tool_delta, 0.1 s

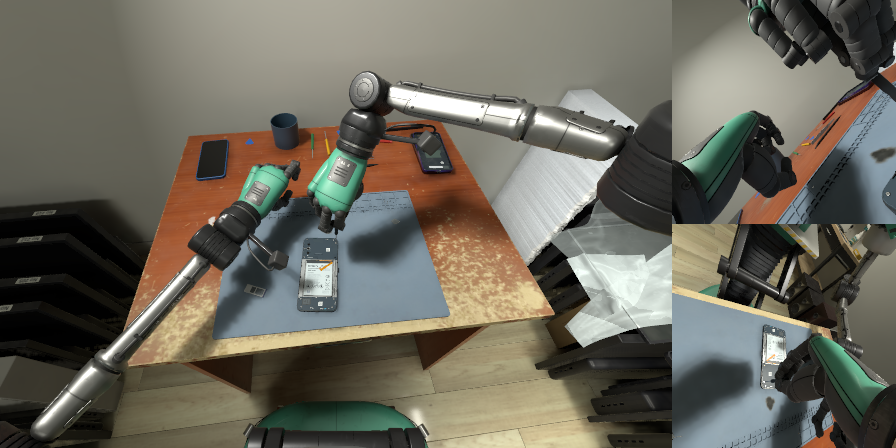R 7 412 315, -6 99 10, -48 6 -87, 0, tips 13 38 125, 21 48 122, 4 54 123, -9 33 67, -19 34 62. L -93 433 434, 26 63 73, -38 76 -52, 10, tips 17 -29 107, 18 -65 108, 6 -43 74, -10 -40 66, -21 -40 60. Base. Head 0 44. Camera 1258, 0 80 60, 100 0 0

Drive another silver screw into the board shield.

R500500501500500502501t498508497i500499500m501495498r500500500l501500500 L500500500500500500499t500500500i500501500m500500500r500500499l500500500 B500500500 E500500
